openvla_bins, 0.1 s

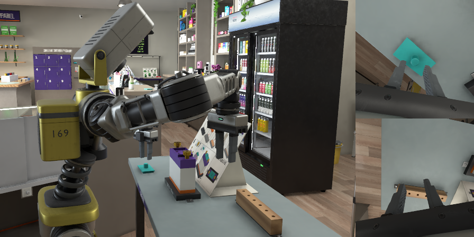R 134 104 967, -1 99 16, -60 -13 79, 37. L -142 167 1545, -1 99 16, 74 11 -66, 37. Base. Camera 479, 1 -99 -16

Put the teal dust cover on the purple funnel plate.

128 128 128 128 128 128 85 129 137 130 128 128 128 85 128 128 128
